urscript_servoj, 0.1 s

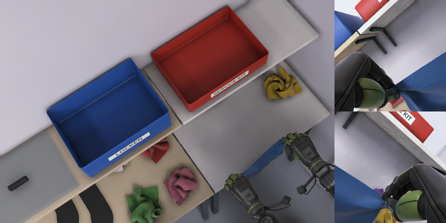R joints -11 14 -5 137 -8 -49 19, 452 -215 210, 65 -1 -76, 76 -1 65, 0, tips 15 51 120, 22 56 125, 4 51 123, -12 50 121, -28 52 110. L joints 45 24 -83 125 -29 -97 79, 454 24 208, 64 0 -76, -76 0 -64, 0, tips 16 -41 126, 17 -53 126, 4 -47 125, -12 -47 122, -27 -49 110. Torso joints 472. Base. Camera 155 321 1932, 36 -13 -92, -55 -83 -10
servoj([-0.1944, 0.2450, -0.0904, 2.3982, -0.1317, -0.8552, 0.3333]) # right
rq_move(255) # right
set_thumb([0.015, 0.051, 0.120]) # right
set_index([0.022, 0.056, 0.125]) # right
set_middle([0.004, 0.051, 0.123]) # right
set_ring([-0.012, 0.050, 0.121]) # right
set_little([-0.028, 0.052, 0.110]) # right
servoj([0.7920, 0.4104, -1.4523, 2.1784, -0.5096, -1.6922, 1.3794]) # left
rq_move(255) # left
set_thumb([0.016, -0.041, 0.126]) # left
set_index([0.017, -0.053, 0.126]) # left
set_middle([0.004, -0.047, 0.125]) # left
set_ring([-0.012, -0.047, 0.122]) # left
set_little([-0.027, -0.049, 0.110]) # left
set_torso([0.472])
set_base([0.000, 0.000, 0.0000])

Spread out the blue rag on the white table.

servoj([-0.2234, 0.2413, -0.0941, 2.3395, -0.1290, -0.8434, 0.3350]) # right
set_thumb([0.018, 0.065, 0.112]) # right
set_index([0.020, 0.041, 0.119]) # right
set_middle([0.005, 0.048, 0.122]) # right
set_ring([-0.012, 0.051, 0.121]) # right
servoj([0.7555, 0.4223, -1.4630, 2.1318, -0.4764, -1.6511, 1.4182]) # left
set_thumb([0.018, -0.073, 0.110]) # left
set_index([0.020, -0.035, 0.118]) # left
set_middle([0.005, -0.039, 0.121]) # left
set_little([-0.027, -0.050, 0.110]) # left
set_base([0.000, 0.000, -0.0001])
